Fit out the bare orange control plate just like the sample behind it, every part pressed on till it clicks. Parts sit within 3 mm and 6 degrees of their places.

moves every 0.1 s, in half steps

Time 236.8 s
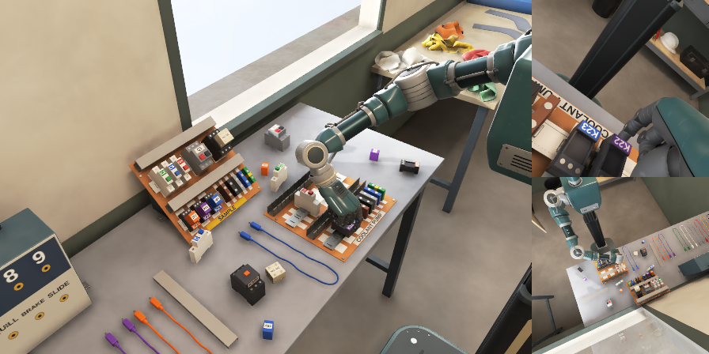C541 R553708445501600500576499435034t516513624i515580625m507545562r490543556l478542551e599630488

hold
R499498497
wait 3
R499502497499500502500t501520497i501481497
R496504498498500504500
R496508498
R499510497
R502510496
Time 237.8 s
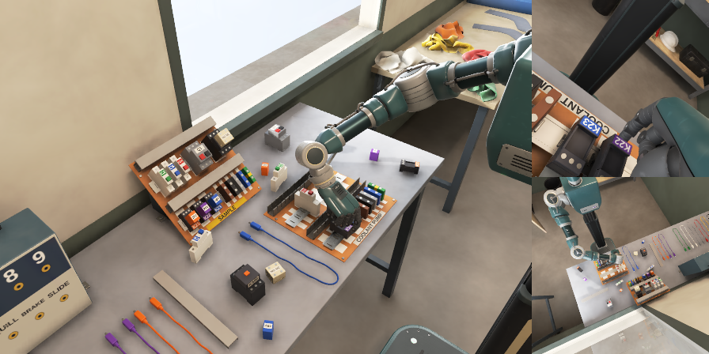C541 R552710445499600499576500435034t516513624i515580625m507545562r490543556l478542551e599630487

R501510498
R501510498
R501508498
hold
hold
R502508501t502532493i504469493m500500501r500500501l501499501
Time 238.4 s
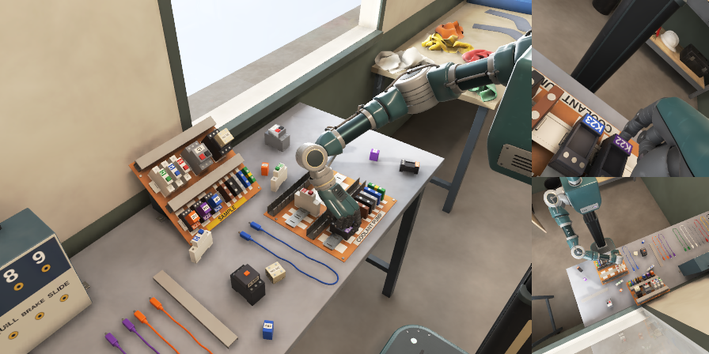C541 R552711445499600498576500435034t516513624i514580625m507545562r490543556l478542551e599631486

R502512501t503546485i506456485
R502514501t504547484i507455484
R502518501t504547483i506454483r500500499
R504522500l500501499
R504524500t504545484i508452483
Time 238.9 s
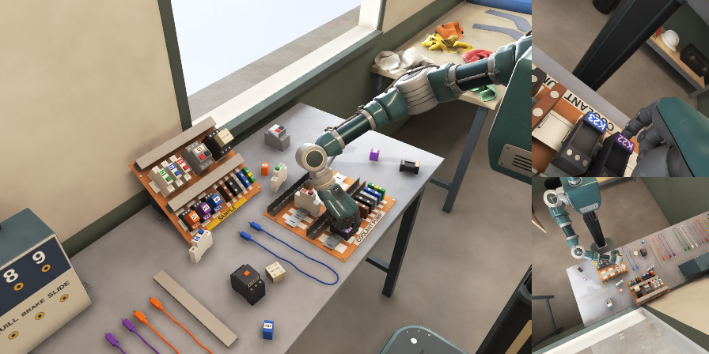C541 R552712446499600498576500435032t515517624i514582625m507545563r490543556l478542551e599631486

R505528498
R507532499
R507534499
R507540499
R507540499
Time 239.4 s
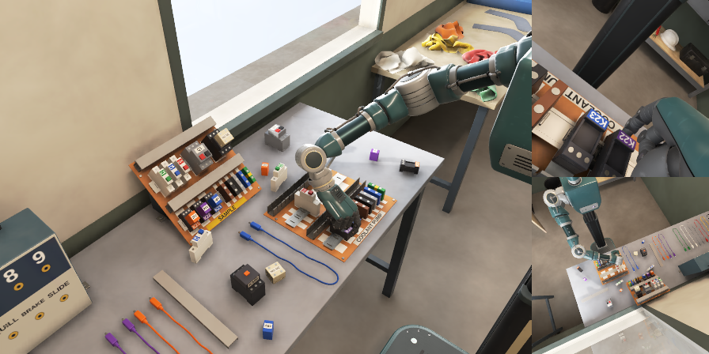C541 R551713446499600498576500435031t515518624i515584624m507545563r490543556l478542551e598632485

R499498497500500500500
hold
hold
hold
hold
hold
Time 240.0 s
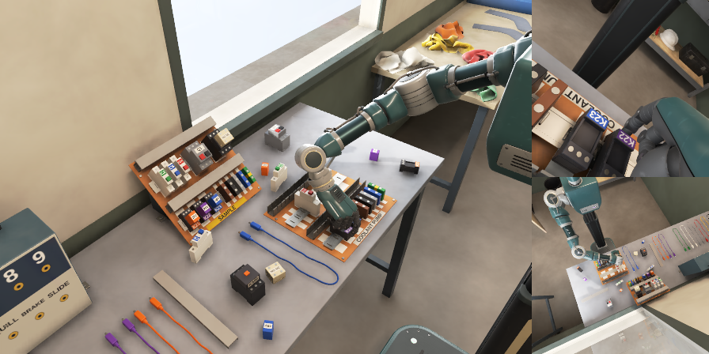C541 R551713446499600498576500435031t516518624i516584624m507545563r490543556l478542551e599632486

Rt501523495i502473496
R501496498t499500500i500499500
R501496498t500499500i500501500
Rt500499500i500502500
R499496497i500502500
R501492498t500498500i500502500
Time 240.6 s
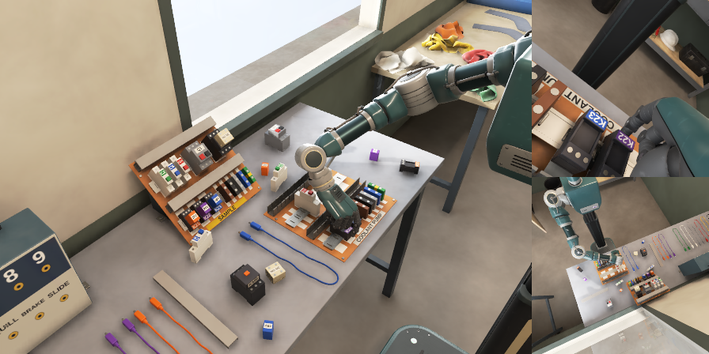C541 R551712446499600498576500435035t516516624i515587624m507545563r490543556l478542551e599632486

R501482498t499488499i500508500m500499504r500498504l500498503
R504472502t499486499i500506500m500500506r500499504
R517448515500498500500t499487500i500502501m500500506r500498507l501498506
R535432534500494500500t499490500i500497501m500500506l500500504e529464556
R559444557501490498500t500501501i500495501m500499505r500500504l500500502e548462567
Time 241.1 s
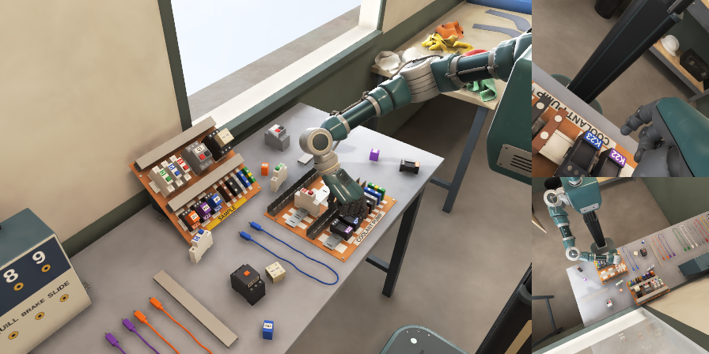C541 R556700451498600498578500437052t515501624i515591625m507544571r490541563l478540556e603627493

R577468575501486498500t500504500i500496500r500500502l500500502
R588488584501484498500t500505500r500500502
R590496585501484498500t500503500m500500501
R590500585501484498500r500500502l500500501e579476549
R588500586501484498500e579470544
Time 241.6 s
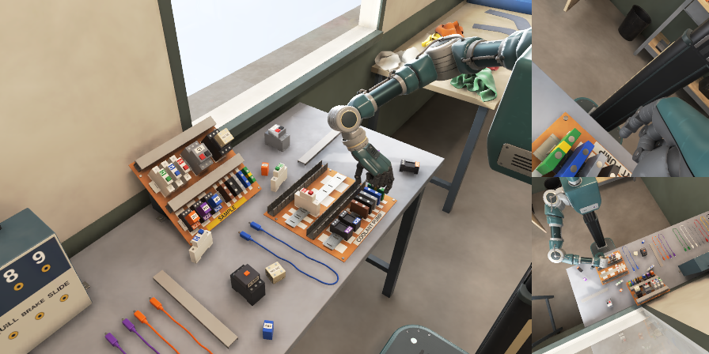C541 R579698474499600498586500449045t515506624i515588625m507544574r490541566l478540558e623621509

R589500587501486498500l501500501e579470538
R589500587503486499500
R589500587503484499500
R588498584501484498500l500499501
R588502584501484498500
